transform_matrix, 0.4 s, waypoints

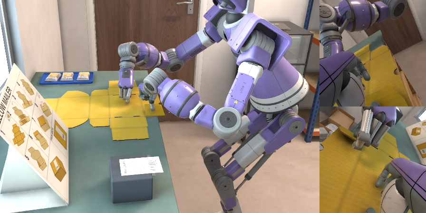R 532 -28 818, 2 -2 -100, 17 98 -2, 28, tips 16 17 107, 16 76 106, 6 44 75, -10 40 66. L 452 64 842, 1 -23 -97, -17 96 -23, 29, tips 16 -16 107, 16 -77 107, 6 -44 74, -10 -40 66. Base. Camera 613 1393 1480, -14 -89 -44, -99 14 2
right matrix: -0.985 0.173 0.021 0.532 0.172 0.985 -0.024 -0.028 -0.025 -0.020 -0.999 0.818; gripper: 0.028; thumb: 0.016 0.017 0.107; index: 0.016 0.076 0.106; middle: 0.006 0.044 0.075; ring: -0.010 0.040 0.066
left matrix: -0.985 -0.173 0.012 0.452 -0.172 0.958 -0.231 0.064 0.028 -0.230 -0.973 0.842; gripper: 0.029; thumb: 0.016 -0.016 0.107; index: 0.016 -0.077 0.107; middle: 0.006 -0.044 0.074; ring: -0.010 -0.040 0.066
base: 0.000 0.000 0.000

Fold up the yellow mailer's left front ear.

right matrix: -0.984 0.178 0.009 0.531 0.177 0.983 -0.040 -0.030 -0.016 -0.038 -0.999 0.803; gripper: 0.036; thumb: 0.017 0.014 0.107; index: 0.013 0.089 0.112; middle: 0.006 0.043 0.074
left matrix: -0.985 -0.175 0.013 0.454 -0.173 0.957 -0.232 0.065 0.029 -0.231 -0.973 0.851; index: 0.016 -0.077 0.108; middle: 0.006 -0.044 0.073
